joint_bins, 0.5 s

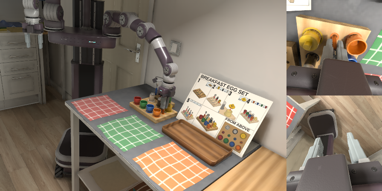R joints 8 -1 29 122 1 30 -8, 327 -221 1116, 0 1 -100, 0 -100 -1, 55. L joints 39 83 7 43 0 48 -2, 477 530 876, -1 -1 -100, 61 -80 0, 11. Torso joints 850. Base. Camera 1655 275 1474, -90 10 -42, 6 99 11

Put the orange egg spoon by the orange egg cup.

128 128 128 128 128 128 128 150 128 129 128 127 128 128 128 59 128 128 128 128
